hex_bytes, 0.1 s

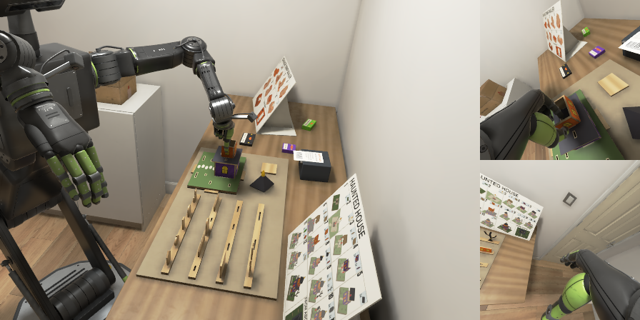R -253 378 528, 0 100 0, 83 0 -56, 96, tips 15 -12 123, 21 106 124, 4 106 125, -13 107 122, -28 104 102. L -3 671 1201, 0 100 1, -10 1 -99, 8, tips 15 -31 124, 15 -63 126, 7 -44 74, -10 -41 66, -22 -39 59. Base. Camera 806, 3 52 86, 100 -7 0

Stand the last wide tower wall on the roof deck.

8008008008008008000008008008008008008008008008008008008008008008008048257947FF7FE82BEBF800800800800800800800800800800800800800800800800800800
